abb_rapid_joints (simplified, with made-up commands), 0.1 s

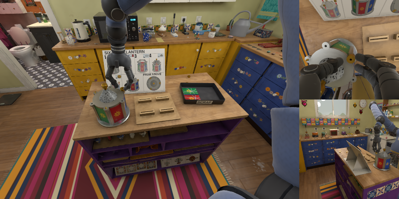R joints 136 14 -127 111 -46 35 -71, 669 40 182, -4 10 -99, -21 -97 -9, 28, tips 0 -26 176, 15 24 178, -15 25 178. Torso joints 573. Camera 138 -18 554, 72 -13 -68, -18 -98 0
MoveAbsJ [136.1,14.3,-127.0,111.1,-45.6,35.2,-71.0], v10, fine, tool0;
g_MoveTo 28.3;
Set_thumb [0.0,-26.3,176.3];
Set_index [15.2,24.4,177.8];
Set_middle [-15.2,24.8,177.8];
Set_torso [573.3];

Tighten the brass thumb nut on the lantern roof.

MoveAbsJ [138.1,13.3,-130.1,111.6,-40.9,36.0,-93.2], v150, fine, tool0;
Set_thumb [0.0,-26.4,176.2];
Set_index [15.2,24.5,177.7];
Set_middle [-15.2,24.9,177.8];
